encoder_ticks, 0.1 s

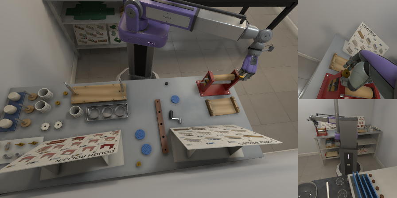R joints -77 94 227 -36 -85 77, 316 705 1037, 0 -1 -100, 100 0 0, 27, tips 14 25 122, 24 66 123, 5 67 122, -8 29 65, -18 30 57. Torso joints 696. Base. Camera 903 176 1705, -44 -1 -90, -16 98 7
1169,3112,227,1639,1076,2930,27,14,25,122,24,66,123,5,67,122,-8,29,65,-18,30,57,696,0,0,2048

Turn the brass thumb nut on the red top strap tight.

1199,3114,181,1735,1270,2622,30,14,25,121,24,68,123,5,69,122,-8,30,70,-18,31,65,696,0,0,2048
